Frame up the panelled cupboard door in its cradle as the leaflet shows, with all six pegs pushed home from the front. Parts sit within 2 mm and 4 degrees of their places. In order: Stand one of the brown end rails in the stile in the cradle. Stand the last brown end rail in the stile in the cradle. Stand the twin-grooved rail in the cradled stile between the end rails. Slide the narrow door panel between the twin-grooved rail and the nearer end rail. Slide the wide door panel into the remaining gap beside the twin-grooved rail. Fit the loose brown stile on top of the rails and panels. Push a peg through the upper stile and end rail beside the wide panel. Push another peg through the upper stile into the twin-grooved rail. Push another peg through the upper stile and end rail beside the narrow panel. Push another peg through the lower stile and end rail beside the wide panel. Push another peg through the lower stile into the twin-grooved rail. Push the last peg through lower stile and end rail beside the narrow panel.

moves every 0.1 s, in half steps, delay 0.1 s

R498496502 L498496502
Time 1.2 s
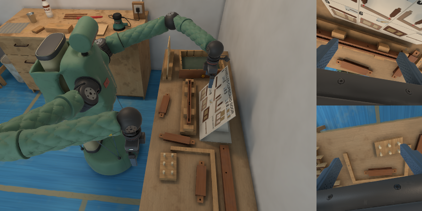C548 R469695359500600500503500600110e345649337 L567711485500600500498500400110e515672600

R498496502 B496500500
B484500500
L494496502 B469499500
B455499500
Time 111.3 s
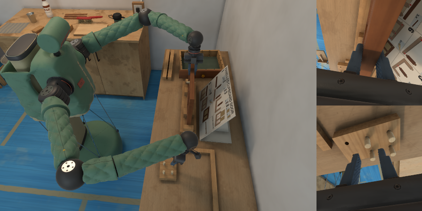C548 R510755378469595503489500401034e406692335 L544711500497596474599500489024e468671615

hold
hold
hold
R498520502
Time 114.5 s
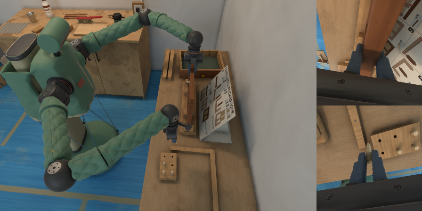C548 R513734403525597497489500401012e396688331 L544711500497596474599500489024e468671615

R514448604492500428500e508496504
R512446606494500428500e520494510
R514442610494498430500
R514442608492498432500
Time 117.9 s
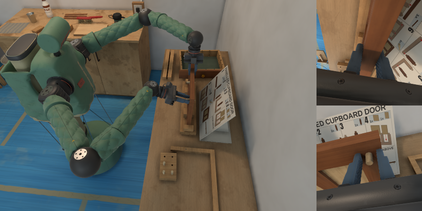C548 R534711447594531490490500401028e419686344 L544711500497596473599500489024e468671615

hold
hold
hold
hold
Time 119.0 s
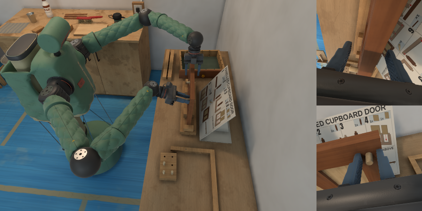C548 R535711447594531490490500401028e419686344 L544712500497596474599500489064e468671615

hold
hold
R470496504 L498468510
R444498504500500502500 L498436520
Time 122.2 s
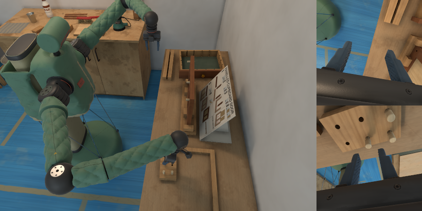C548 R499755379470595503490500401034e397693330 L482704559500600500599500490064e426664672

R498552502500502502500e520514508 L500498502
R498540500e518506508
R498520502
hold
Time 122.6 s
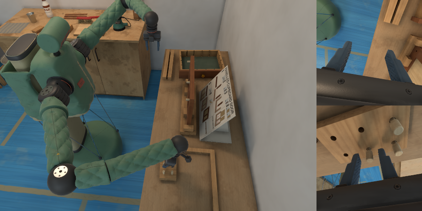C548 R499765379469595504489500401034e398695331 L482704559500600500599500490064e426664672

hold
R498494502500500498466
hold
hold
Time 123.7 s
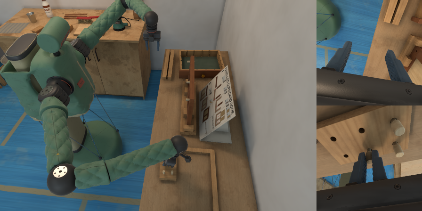C548 R499765379469595504489500401012e398695331 L482704559500600500599500490064e426664672

R498462502
R498456502
R498448500
R498444506
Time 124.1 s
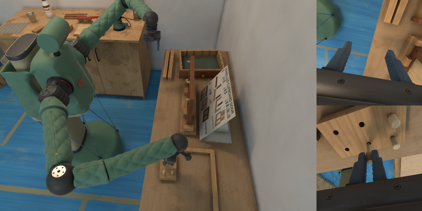C548 R499758379470595504489501401012e397694330 L482704559500600500599500490064e426664672

R496442538498500494500e514478510
R496446576496500484500e514476510
R496464612496498476500e516482510
R494488628498500472500e526490514
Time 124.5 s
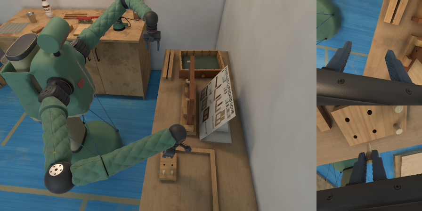C548 R499749386474597503489500401012e397690331 L482704559500600500599500490064e426664672

R494502638498500468500e530492516
R496508636498500466500e534492518
R496512636498500462500e540492522
R498514638496500460500e550490528
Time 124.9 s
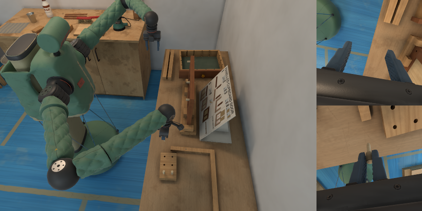C548 R498749416499600500489500401012e403688334 L482704559500600500599500490064e426664672

R500514638496500458500e560494534
R506514638496500458500e574492546
R512512636498500456500e582490556
R516512638496498454500e594488570
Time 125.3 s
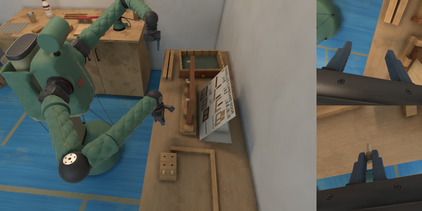C548 R499752443527596496489500401012e416685342 L482704559500600500599500490064e426664672

R520510638496498454500
R524510634496500456500
R530510632496500456500
R534510630496500456500e610510616
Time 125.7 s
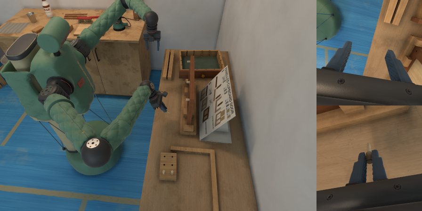C548 R504755471556583494489500401012e437684360 L482704560500600500599500490064e426664672

R538510630496500458500e608516628
R542508628496500458500e600518632
R546508628496500460500
R548508626496498460500
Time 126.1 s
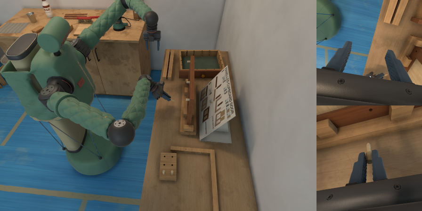C548 R512757498578562491489500401012e457687387 L482704560500600500599500490064e426664672

R550508622496500464500
R552506616496500466500
R552506604496500472500e548526626
R550504586498500476500e534520604
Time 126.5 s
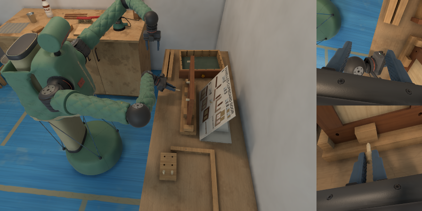C548 R523759523590542490489500401012e470692414 L482704560500600500599500490064e426663672

R548502562498500484500
R544502540498500488500
R530496518
hold
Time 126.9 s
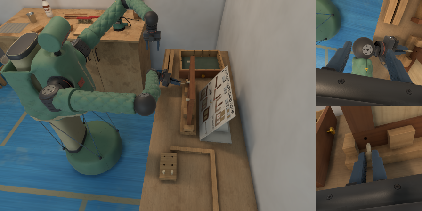C548 R532761536594531489489500401012e473694426 L482704560500600500599500490064e426663672

hold
hold
hold
hold
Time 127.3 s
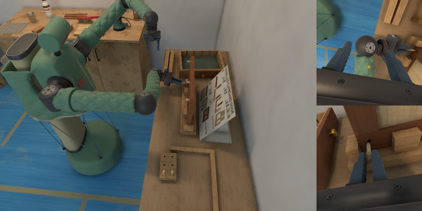C548 R533760536594531490489500401012e473694426 L482704560500600500599500490064e426663672

R498498496
R498498494
hold
hold
hold
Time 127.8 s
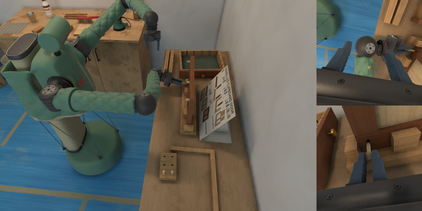C548 R533761535594531490489500401012e473694425 L482704560500600500599500490064e426663672

R504496498
R508498496500498500500
R512498496
R512498496
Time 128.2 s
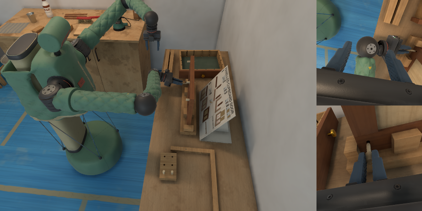C548 R534761535594531490490500401012e473694425 L482704560500600500599500490064e426663672

R516496496
R518496496
R522496496
R526496496
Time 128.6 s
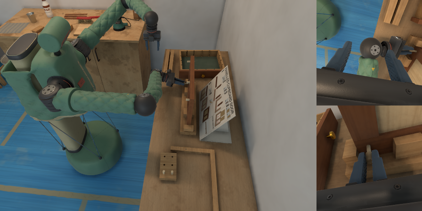C548 R539761535594531490490499401012e473694424 L482704560500600500599500490064e426663672

R526496496
R524498496
R514498496
hold
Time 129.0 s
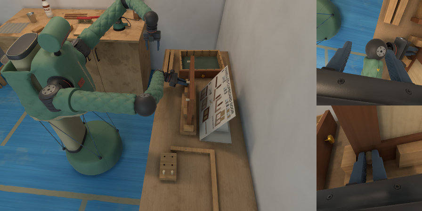C548 R543761534594532490490500401012e473695424 L482704560500600500599500490064e426663672

L498498498
hold
R504496498500500500511
hold
hold
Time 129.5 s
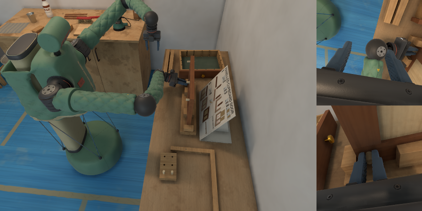C548 R544761534594532490490499401022e473695424 L482704560500600500599500490064e426663672

hold
hold
hold
R470498500
R440496496502500500500e500502498
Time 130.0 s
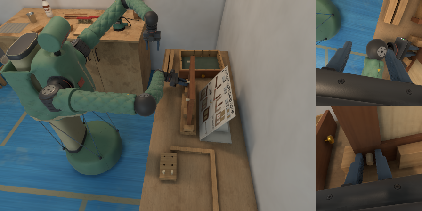C548 R544761534594532490490499401023e473695424 L482704560500600500599500490064e426663672

R434494460504502508500e490494460
R452490416506504514500
R468492376508508522500
R475492362510508526500
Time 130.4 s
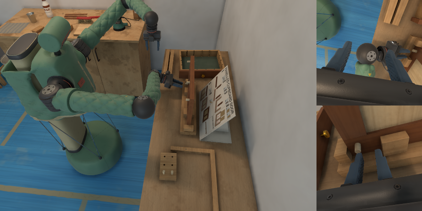C548 R532760524592538490488502401023e468692409 L482704560500600500599500490064e426663672

R479492358512508530500e441492364
R482492356512510532500e434490366
R482490364512510534500e430492378
R480492362514510538500e422496380
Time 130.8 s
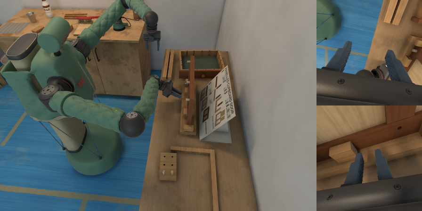C548 R528759496581557488481506402023e455690381 L482704560500600500599500490064e426663672

R480492360514512538500e418498386
R480492358516512540511e414498394
R478492360516512540500e414500406
R478492362516512540500
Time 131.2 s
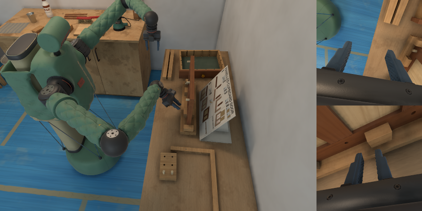C548 R525758471565576489473510404023e441688363 L482704560500600500599500490064e426663672

R478490366514512540500
R478488362514512542500
R476490366514510540500e432510446
R476490362516512540500e438512454
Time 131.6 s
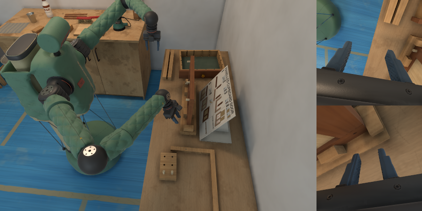C548 R521757443540591494462511408034e423690346 L482704560500600500599500490064e426664672

R478488366514512540500e448510464
R478486366514510540500e458514472
R478484366514510538500e462512476
R478484366514510536500e468514480
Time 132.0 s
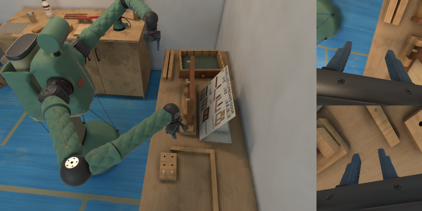C548 R516755411509599504451508413034e406692335 L482704559500600500599500490064e426664672

R478486368512510534500e476512486
R478488370510508530500e488512492
R480490376508508528500e490510494
R482496388506506524500e498510498
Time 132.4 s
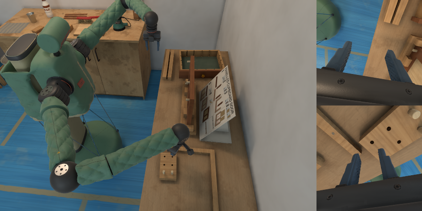C548 R512752384487598514444504417034e399695331 L482704559500600500599500490064e426664672

R486506408504506518500e506506502
R490514430504504514500
R492510460
R496502486
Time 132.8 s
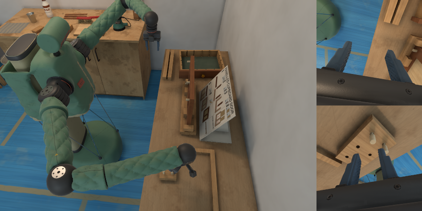C548 R509754367476595518441501419034e398696330 L482704559500600500599500490064e426664672

hold
hold
hold
R498498502
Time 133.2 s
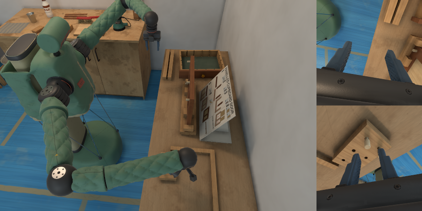C548 R509755365475595518441500419034e398696330 L482704559500600500599500490064e426664672

R498498504
R498498506
R498496506
hold
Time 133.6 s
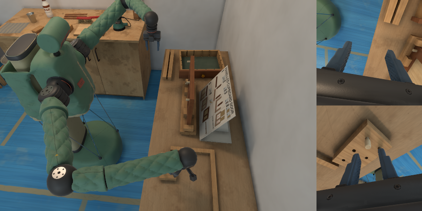C548 R509755366475595518441500419034e398696330 L482704559500600500599500490064e426664672

hold
R498520504
R498544504
R496552502
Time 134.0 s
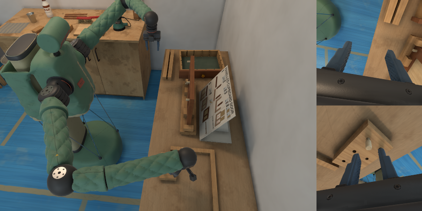C548 R509760366475595518441500419034e398698330 L482704559500600500599500490064e426664672

R498538502
R498520502
R498504502500500500500
hold
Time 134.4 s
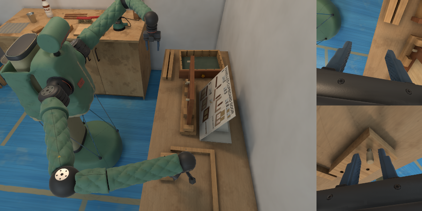C548 R509766366475595519441500419034e398700330 L482704559500600500599500490064e426664672

R498496502500500500466
hold
hold
hold
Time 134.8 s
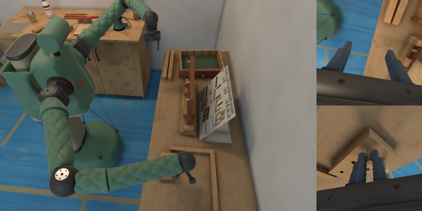C548 R509766366475595519441500419012e398700330 L482704559500600500599500490064e426664672

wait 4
R498494502
hold
hold
hold
R498484500e516492508
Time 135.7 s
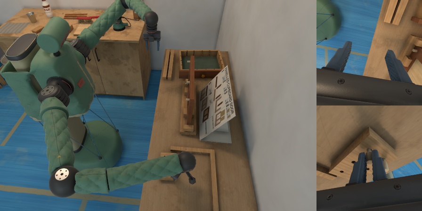C548 R509765366475595519441500419012e398700330 L482704559500600500599500490064e426664672

R498472500
R498462502
R498456504
R498448502
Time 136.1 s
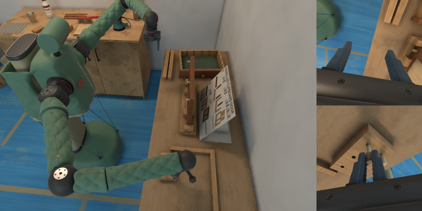C548 R509759366475595519441500419012e398698330 L482704559500600500599500490064e426664672

R496442506
R490440536e512480508
R484446572e516480510
R478464604e522486512
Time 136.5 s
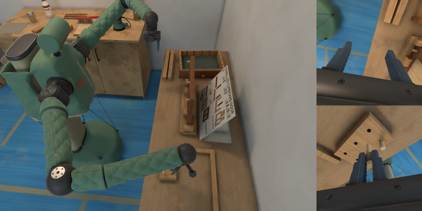C548 R508750370475595519441500419012e398695330 L482704559500600500599500490064e426664672

R474490620e528496514
R474504626498500496500e528496514
R478512620496498490500e528498514
R480514616492494476500e522496512
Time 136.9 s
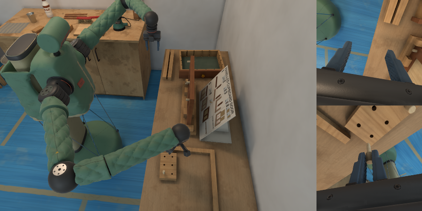C548 R503749397478596516442500419012e401693332 L482704559500600500599500490064e426664672

R486516614488490464500e518496510
R494516616484486452500e522498512
R500518622480484444500e532494518
R508518628476482438500e546492526
